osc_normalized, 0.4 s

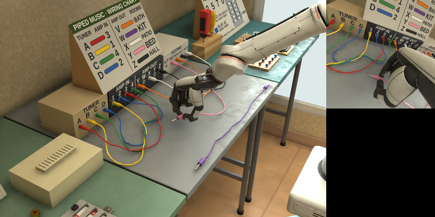R 592 105 44, 7 18 -98, 94 -33 1, 0, tips 25 52 154, 26 80 156, 9 64 89, -14 61 80, -31 59 72. Base. Camera 29 1136 800, 45 -72 -52, -85 -53 0

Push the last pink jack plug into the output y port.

[0.248, -0.483, 0.054, 0.005, -0.013, -0.699, 1.00, 0.000, 0.000, 0.000, 0.000, 0.000, 0.000, 0.000, 0.000, 0.000, 0.000, 0.000, 0.000, 0.000, 0.000, 0.000, 0.000, 0.000, 0.000]
